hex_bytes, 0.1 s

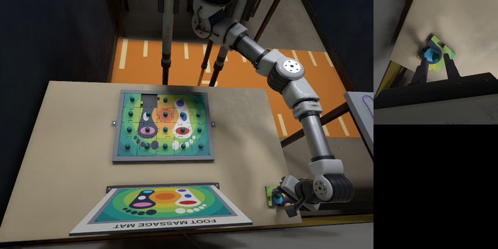R 421 671 60, -2 100 0, -78 -2 62, 36. Base. Camera 711, 11 89 43, 99 -12 0

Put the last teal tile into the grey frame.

80080381D800800800C1D800800800
